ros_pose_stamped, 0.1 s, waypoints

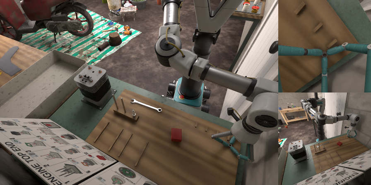R 592 165 -12, 0 0 -100, -14 99 0, 12, tips 0 -12 167, 11 7 167, -11 6 167. Base. Camera 905 -74 662, -57 -25 -78, -32 94 -7
pose: {position: {x: 0.5917, y: 0.1653, z: -0.0120}, orientation: {x: -0.068, y: 0.998, z: -0.001, w: 0.000}}
gripper: {position: 0.0123}
thumb: {thumb_x: 0.0000, thumb_y: -0.0123, thumb_z: 0.1668}
index: {index_x: 0.0112, index_y: 0.0065, index_z: 0.1673}
middle: {middle_x: -0.0109, middle_y: 0.0060, middle_z: 0.1675}
base: {forward: 0.0000, left: 0.0000, turn_left: 0.000}

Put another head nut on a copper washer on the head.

pose: {position: {x: 0.5913, y: 0.1659, z: -0.0138}, orientation: {x: -0.068, y: 0.998, z: 0.000, w: 0.000}}
gripper: {position: 0.0000}
thumb: {thumb_x: 0.0000, thumb_y: -0.0098, thumb_z: 0.1658}
index: {index_x: 0.0078, index_y: 0.0047, index_z: 0.1653}
middle: {middle_x: -0.0071, middle_y: 0.0045, middle_z: 0.1654}
base: {forward: -0.0003, left: -0.0002, turn_left: 0.000}
